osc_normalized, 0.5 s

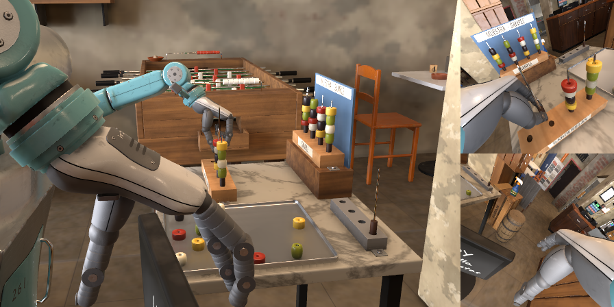R 430 -369 231, 0 0 -100, 100 0 0, 96, tips 15 -12 123, 21 106 124, 4 106 125. L 533 463 88, -1 -37 -93, -100 2 0, 2, tips 15 -35 124, 16 -57 125, 7 -45 63. Base. Camera 457 -692 447, 9 95 -31, 100 -9 -1

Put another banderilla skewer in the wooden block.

[0.000, 0.000, 0.000, 0.000, 0.000, 0.000, -1.00, 0.000, 0.000, 0.000, 0.000, 0.000, 0.000, 0.000, 0.000, 0.000, -0.055, -0.037, -0.054, 0.002, -0.014, -0.001, 1.00, 0.000, 0.000, 0.000, 0.000, 0.000, 0.000, 0.000, 0.000, 0.000, 0.000, 0.000, 0.000]
